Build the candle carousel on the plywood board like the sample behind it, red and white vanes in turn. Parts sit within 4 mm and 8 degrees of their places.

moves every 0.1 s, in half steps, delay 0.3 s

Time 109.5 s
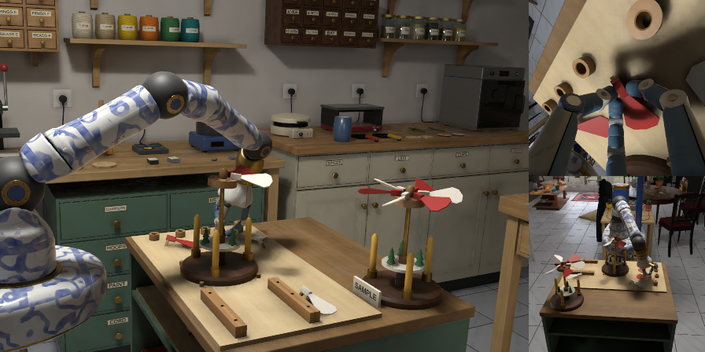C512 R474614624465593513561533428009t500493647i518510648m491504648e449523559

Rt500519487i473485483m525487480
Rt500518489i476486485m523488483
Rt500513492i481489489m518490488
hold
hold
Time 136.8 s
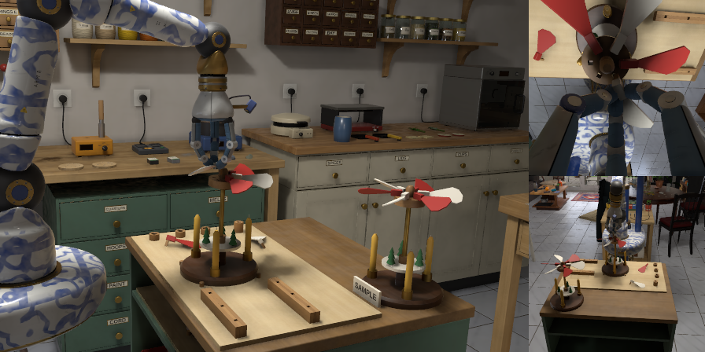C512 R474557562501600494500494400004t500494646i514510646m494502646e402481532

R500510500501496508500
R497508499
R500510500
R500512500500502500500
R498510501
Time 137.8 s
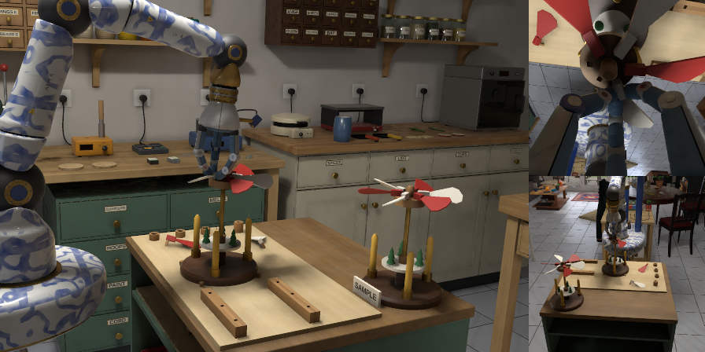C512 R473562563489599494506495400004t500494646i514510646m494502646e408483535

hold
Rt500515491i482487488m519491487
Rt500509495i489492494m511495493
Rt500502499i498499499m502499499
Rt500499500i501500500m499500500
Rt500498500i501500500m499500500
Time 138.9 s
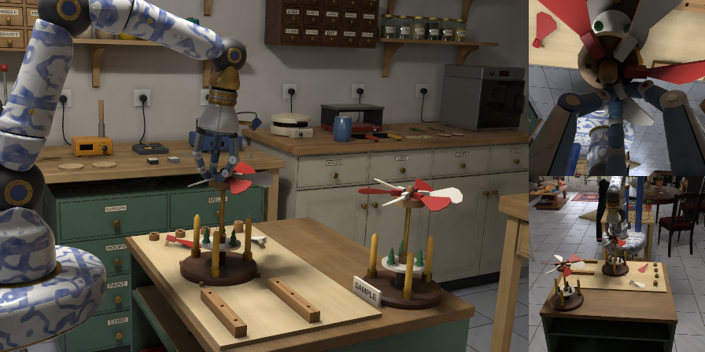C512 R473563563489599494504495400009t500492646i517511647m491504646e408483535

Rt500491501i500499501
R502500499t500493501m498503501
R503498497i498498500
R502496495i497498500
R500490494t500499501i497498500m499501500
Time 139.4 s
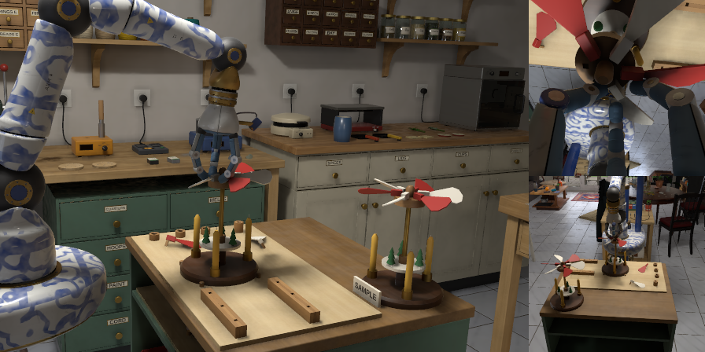C512 R473563563489599494504495400027t500478646i521513647m484508646e408483535

R498486494t500504501
Rt500505500
hold
hold
R499484498t500501500
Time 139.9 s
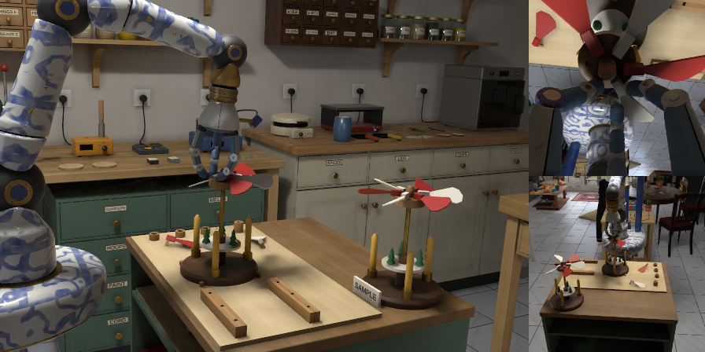C512 R473562561489599494504495400027t500475647i518510647m483510647e408483534

R496470501498500501500t500499500i501501500m499501500
R478470521494502502500t500499500
R457482547491502505500t500498500i502501500m498501500
R442506570489504506500t500498500i502501500m498501500
R438534582488506507500t500498500i502501500m498501500
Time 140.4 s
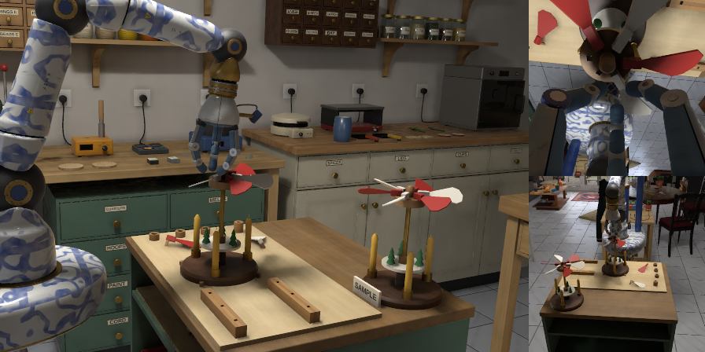C512 R472557562488599493504494400026t500479647i518510647m482511647e406483534

R446558585488506507500
R460572583488504507500e533522550
R469582579489504506500m499500500
R476586576489504504500
R478590576489504504500
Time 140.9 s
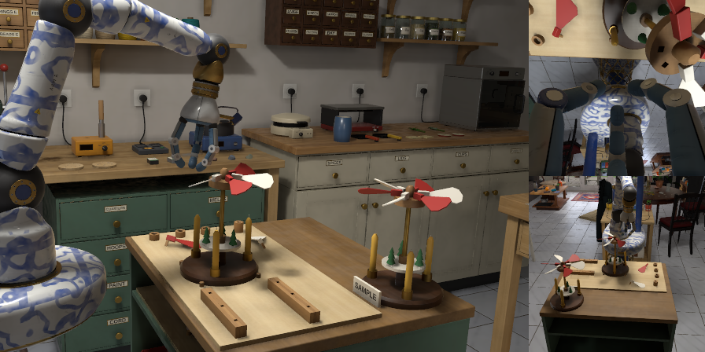C512 R458565581483597483500483402031t500476647i520512647m480512647e409486544

R482590574491504503500
R483590572493504505500
R484584567493504505500
R487568553494504502500
R492546537
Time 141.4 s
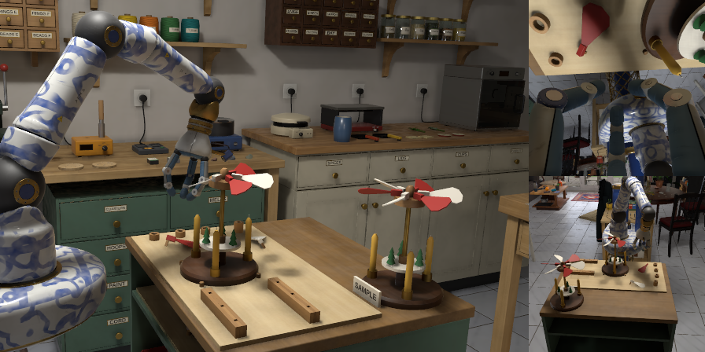C512 R452588602478594472498471404031t500476647i520512647m479512647e420499564

R498522518500500500500
hold
hold
hold
hold
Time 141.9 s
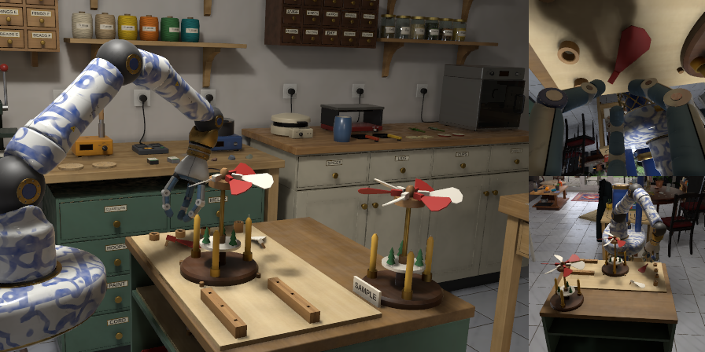C512 R450601612476592469497467406031t500476647i520512647m479512647e423508573

R500500500
R495514493499500498500
R485538482499500496500
R480552475
R484554478499502498500
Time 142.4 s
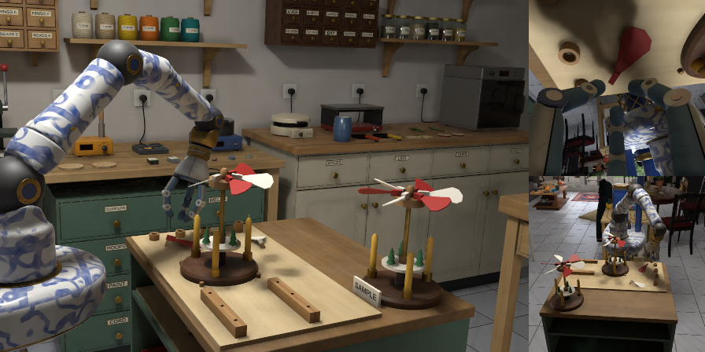C512 R449602612476592469497467406031t500476647i520512647m479512647e423508573

R491538486
R495518493
hold
hold
Rt500506500i495497500m505497500
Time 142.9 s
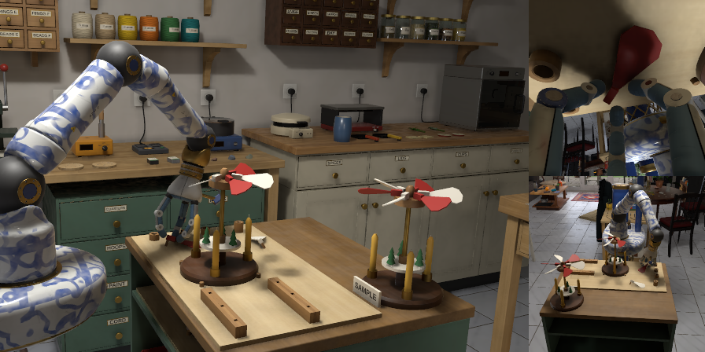C512 R446613607477592468495467406032t500476647i520512647m479512647e422508574

hold
Rt500506500i495497500
Rt500506500i495497500m505497500
Rt500506500i495497500m505497500
Rt500501500i495496500m505497500
Ri494496499m500500499
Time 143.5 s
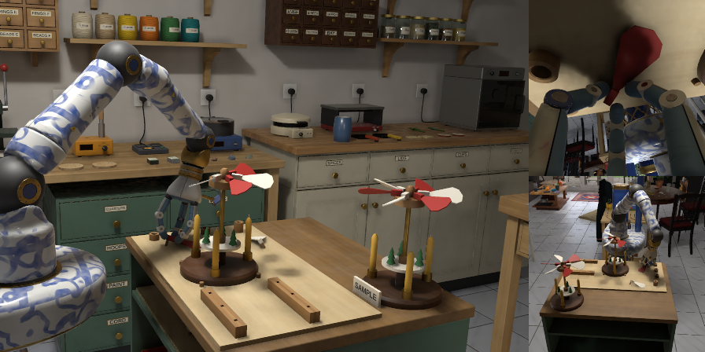C512 R446613607477592469495467406021t500482647i516509647m483509647e422508574

Rt500500499i494495499
Ri494495499
Ri495495499
Rt500506497i495495496m504497498
Rt500514493i486490489m514491492
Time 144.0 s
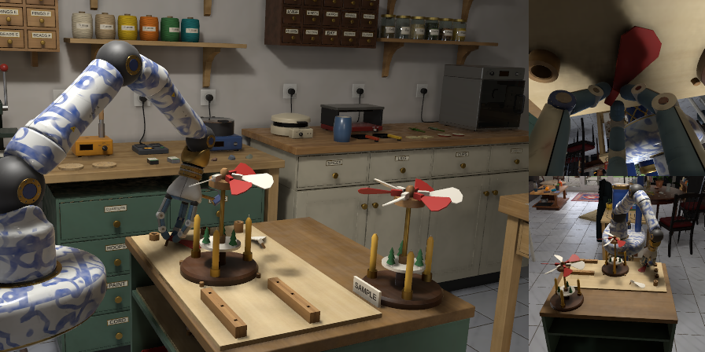C512 R446613607478592469495467406013t500483647i509507647m486508646e422508574

Rt500521488i479486482m522487485
Rt500523488i479484482m520488486
Rt500516492i487487490m513492492
Ri489487490
hold
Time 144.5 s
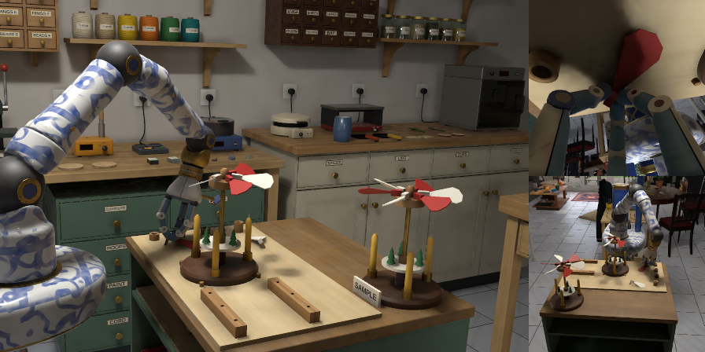C512 R446613607477592469495467406005t500485646i503506645m492506643e422508574

Ri488486490
hold
R500490500
R500474500
R502456495503488503500i489485490
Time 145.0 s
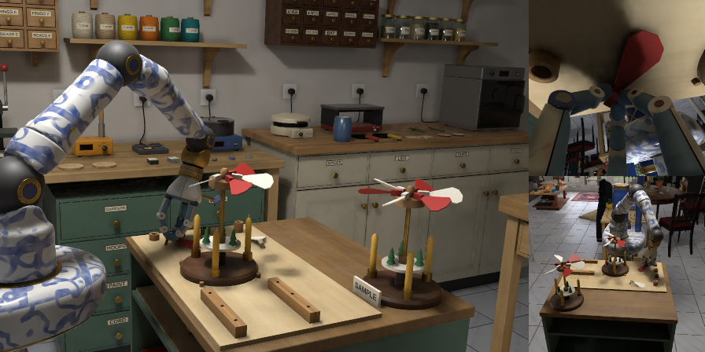C512 R446613607477592469495467406005t500485646i503506645m492506644e422508574

R510442486510468509500
R515440478515452514500
R518448472519442517500t500517492i488484489m513491491e508470450
R518454472519438517500t500519490i486483487m516490489
R520456472519438517500t500521488i483482484m518488487
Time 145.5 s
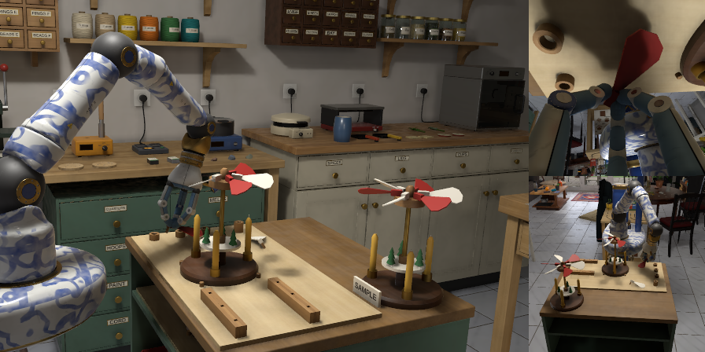C512 R448602605479593470517474405005t500485646i503506645m492506644e421502567

R518456472519438517500t500522487i482481483m519488486
R520456472519436517500
R519454470518436515500i483481483
R519452470520436514500
R518450468519436512500
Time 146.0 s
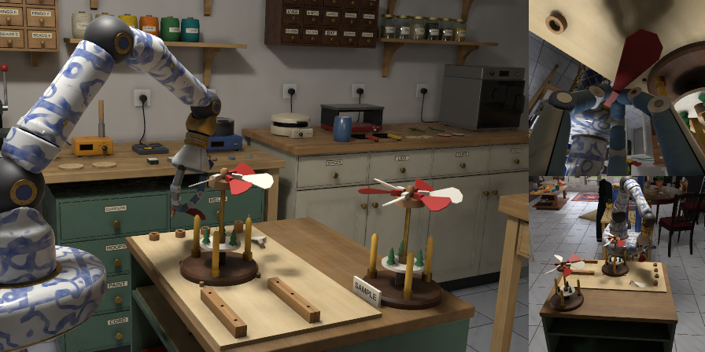C512 R452591598480595475565494425004t500485646i503506645m493506644e422496557

R518450468517436513500
R519448470517434513500
R519448470517434511500
R518448468517436511500
R518448468516436509500
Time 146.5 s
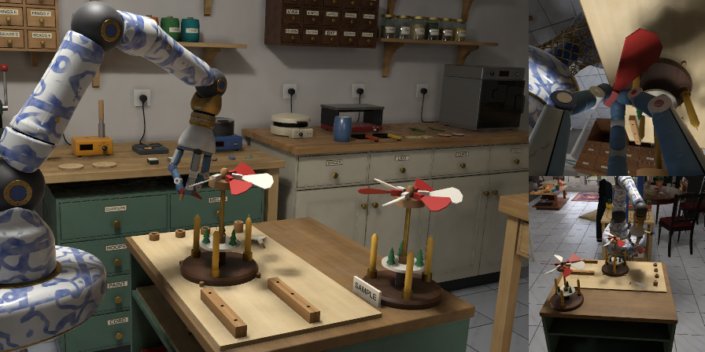C512 R458576589482596480597515482004t500485646i503506645m493506643e419489544

R521452469516434509500t499522487i484480483
R519454470516434509500
R520458472516434509500
R518460472517432507500
R518466474517434505500
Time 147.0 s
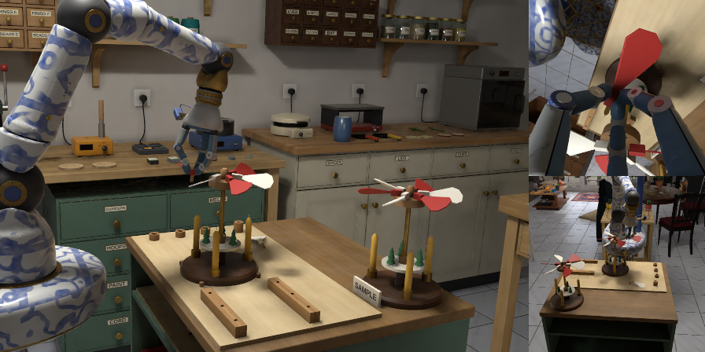C512 R463563581484598485588521543004t500485646i504505645m493506643e415486536

R518470474515434505500
R519476476515434505500
R520480478514434503500t499522487i484479484
R517486477514434503500
R517496477514436503500
